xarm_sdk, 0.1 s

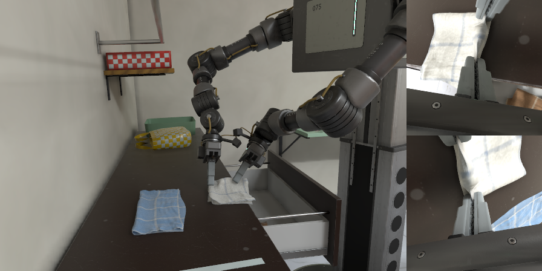R 513 -115 829, 28 43 -86, 26 83 50, 3. L 433 -88 831, 72 17 -67, -26 -83 -49, 3. Base. Camera 896 662 1162, -42 -89 -20, -90 43 -4
right.set_servo_cartesian([513.0, -115.0, 829.5, 149.8, 7.2, 158.7])
right.set_gripper_position(20)
left.set_servo_cartesian([432.5, -88.4, 831.2, -143.5, -33.9, -39.7])
left.set_gripper_position(19)
base.move(0.0, 0.0, 0.0)

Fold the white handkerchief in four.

right.set_servo_cartesian([510.1, -115.1, 828.3, 149.8, 7.2, 158.6])
right.set_gripper_position(26)
left.set_servo_cartesian([429.7, -88.6, 831.1, -143.5, -33.9, -39.7])
left.set_gripper_position(26)
